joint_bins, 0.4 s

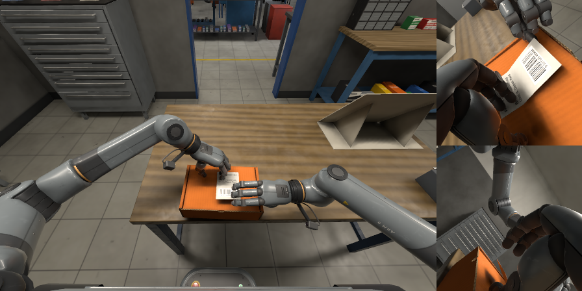R joints -9 65 -16 131 144 -50 -107, 329 -69 914, 17 77 -61, -24 63 74, 48, tips 18 13 121, 26 77 124, 6 78 124, -15 78 121. L joints 38 49 -44 105 -93 68 135, 429 21 896, 0 0 -100, 3 100 0, 42, tips 17 -19 123, 26 -78 125, 6 -77 124, -15 -75 121. Torso joints 638. Base. Head 0 49. Camera 126 1 1390, 66 0 -75, 0 -100 0

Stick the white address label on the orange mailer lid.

76 128 202 140 130 106 156 130 126 134 129 128 128 128 128 128 128 128 128 128 127 128 128 128 128 128 127 111 128 128 128 128 129 128 128 130 128 128 128 128 129 128 128 128 128 128
